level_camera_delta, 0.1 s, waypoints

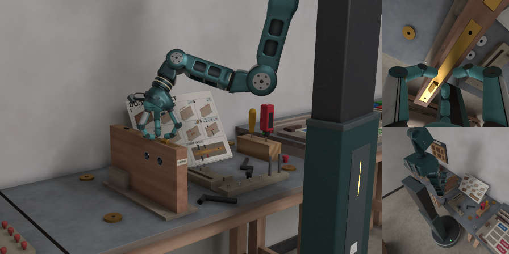R -99 379 1440, 0 100 0, 78 0 63, 33, tips 0 -25 137, 22 12 137, -22 13 137. Base. Camera 592, 0 23 97, 100 0 0

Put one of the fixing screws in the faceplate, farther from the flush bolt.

R500479500499501499500t500500500i500500500m500500500 B500500500
